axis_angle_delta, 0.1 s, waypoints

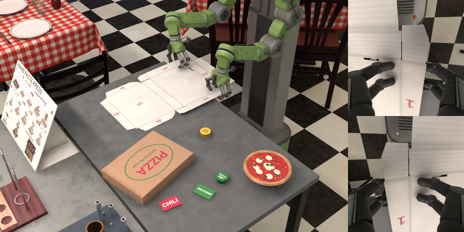R 402 -157 -3, -1 19 -98, 0 98 19, 44, tips 18 -31 131, 18 29 130, -18 29 130, -18 -31 131. L 403 154 -2, 0 -19 -98, 0 98 -19, 44, tips 18 31 131, 18 -30 130, -18 -29 130, -18 32 131. Base. Camera 1530 1422 1241, -44 -64 -63, -81 58 -3

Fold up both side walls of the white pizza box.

right position: 0.2 -0.1 0.8; rotation: -1.00 -0.02 0.00 11.4; gripper: 4.4; thumb: 0.0 0.0 0.0; index: 0.0 0.1 0.1; middle: 0.0 0.1 0.1; ring: 0.0 0.2 -0.1
left position: 0.3 -0.1 0.7; rotation: 1.00 -0.01 0.00 11.2; gripper: 4.4; thumb: 0.0 -0.1 -0.1; index: 0.0 0.0 0.0; middle: 0.0 -0.1 0.0; ring: 0.0 -0.2 -0.1
base: 0.0 0.0 0.0
